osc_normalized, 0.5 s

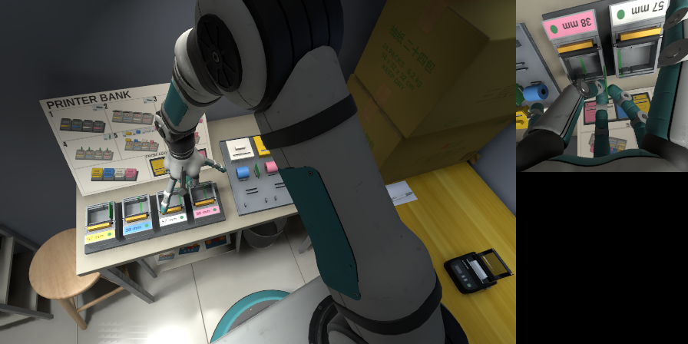R 577 85 111, 1 0 -100, 97 23 0, 3, tips 0 -4 146, 102 -33 138, 9 12 147, -6 7 147, -102 -33 138. Base. Camera 148 174 815, 44 -34 -83, -49 -87 10

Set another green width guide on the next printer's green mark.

[0.100, 0.692, -0.020, 0.001, -0.002, 0.006, 1.00, 0.000, 0.000, 0.000, 0.000, 0.000, 0.000, 0.000, 0.000, 0.000, 0.000, 0.000, 0.000, 0.000, 0.000, 0.000, 0.000, 0.000, 0.000]
